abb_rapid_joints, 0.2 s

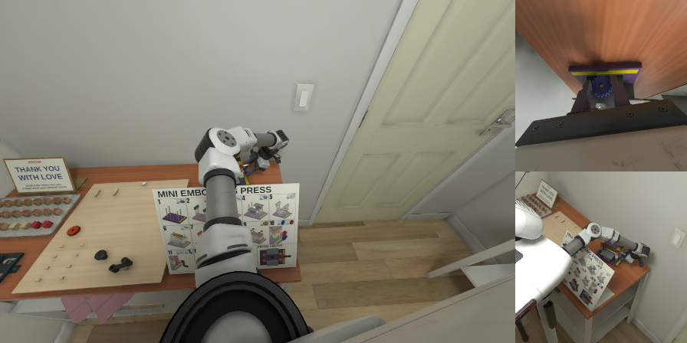R joints -2 99 126 68 92 91 21, 836 -127 48, 13 62 -78, -98 -4 -19, 33. Torso joints 683. Base. Head -15 46. Camera 248 -21 655, 67 -18 -72, -26 -97 0
MoveAbsJ [-2.3,99.1,125.9,67.6,92.3,91.1,21.3], vmax, fine, tool0;
g_MoveTo 33.0;
Set_torso [682.6];
Set_base [0.0,0.0,0.0];
Set_head [-15.1,46.0];

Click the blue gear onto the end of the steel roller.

MoveAbsJ [-2.8,99.3,125.9,68.1,92.4,90.9,21.2], vmax, fine, tool0;
g_MoveTo 22.2;
Set_base [0.0,0.1,0.0];
Set_head [-15.0,46.0];
